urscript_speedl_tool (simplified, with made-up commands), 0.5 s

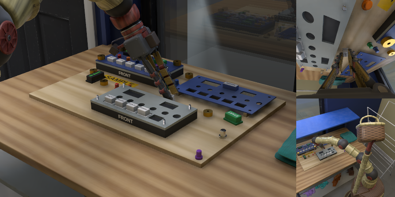R 33 544 1212, 45 88 -15, 31 0 95, 17. Base. Camera 589, -1 42 91, 100 3 0

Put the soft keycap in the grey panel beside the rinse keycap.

speedl(in_tool([-0.001, -0.001, -0.047, -0.01, -0.01, 0.01]), a=5)
rq_move(233)
set_base([0.000, 0.000, 0.000])
